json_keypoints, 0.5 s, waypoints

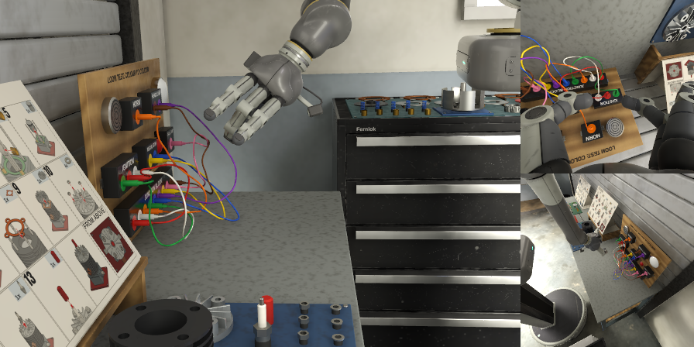R 568 122 215, 59 32 -74, -16 95 28, 45, tips 0 -35 158, 30 123 159, 0 33 160, -30 125 157. Base. Camera 274 1131 411, 22 -94 -24, -97 -22 -3
{"arm": {"points": [496.8, 83.7, 304.0, 573.4, 90.9, 206.2, 562.9, 152.7, 224.4], "thumb": [0.0, -35.2, 158.1], "index": [30.3, 122.5, 159.0], "middle": [0.0, 33.3, 160.1], "ring": [-30.3, 124.7, 156.7]}, "base": [0.0, 0.0, 0.000]}

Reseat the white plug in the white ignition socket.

{"arm": {"points": [489.6, 83.2, 305.9, 565.8, 90.6, 208.0, 555.4, 151.9, 225.9], "thumb": [0.0, -34.4, 158.7], "index": [30.3, 125.0, 156.5], "middle": [0.0, 33.4, 160.0], "ring": [-30.3, 124.4, 157.3]}, "base": [0.2, 0.0, 0.000]}
